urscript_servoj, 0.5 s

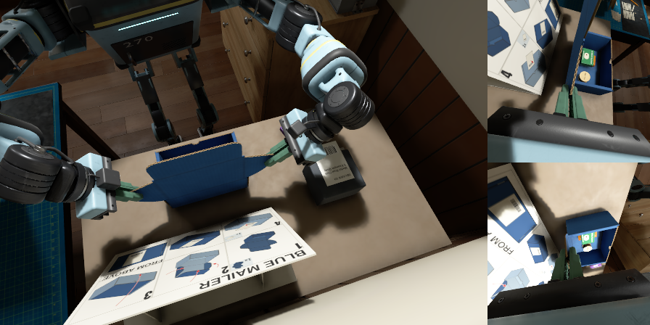R joints 138 32 -93 66 -60 83 -49, 637 -164 170, 5 44 -89, -99 10 -1, 5. L joints 123 21 -67 40 114 -94 -71, 673 141 159, -7 -68 -73, -99 11 0, 4. Torso joints 342. Base. Camera 888 -14 735, -37 15 -92, 39 92 0
servoj([2.4038, 0.5581, -1.6274, 1.1520, -1.0420, 1.4431, -0.8587]) # right
rq_move(243) # right
servoj([2.1460, 0.3611, -1.1620, 0.7056, 1.9967, -1.6489, -1.2337]) # left
rq_move(245) # left
set_torso([0.342])
set_base([0.000, 0.000, 0.0000])

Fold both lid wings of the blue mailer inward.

servoj([2.4352, 0.6195, -1.6574, 1.3014, -1.0868, 1.3447, -0.6229]) # right
rq_move(250) # right
servoj([2.1129, 0.5141, -1.1938, 1.0266, 1.9947, -1.4627, -0.9643]) # left
rq_move(252) # left
set_base([0.000, 0.000, 0.0002])
